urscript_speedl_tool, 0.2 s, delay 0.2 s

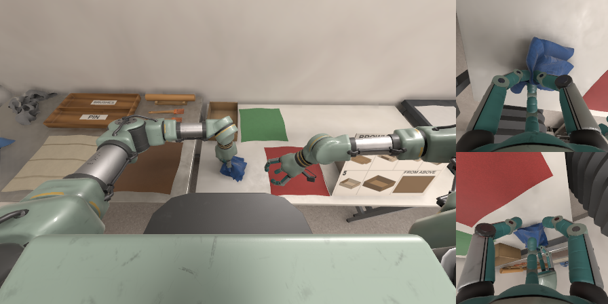R 191 596 273, -42 91 7, -80 -33 -49, 40, tips 0 -28 147, 25 14 147, -24 14 147. L -5 628 353, 4 100 4, 71 -6 70, 3, tips 0 8 146, 8 -6 146, -9 -5 145. Base. Head 0 57. Camera 1495, 0 84 54, 100 0 0

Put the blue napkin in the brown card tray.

speedl(in_tool([0.000, 0.000, 0.000, 0.00, 0.00, 0.00]), a=5) # right
rq_move(182) # right
set_thumb([0.000, 0.000, 0.000]) # right
set_index([0.000, 0.000, 0.000]) # right
set_middle([0.000, 0.000, 0.000]) # right
speedl(in_tool([0.019, 0.025, -0.083, -0.10, 0.05, 0.26]), a=5) # left
rq_move(255) # left
set_thumb([0.000, 0.000, 0.000]) # left
set_index([0.000, 0.000, 0.000]) # left
set_middle([0.000, 0.000, 0.000]) # left
set_base([0.000, 0.000, 0.00])
set_head([0.00, 0.00])
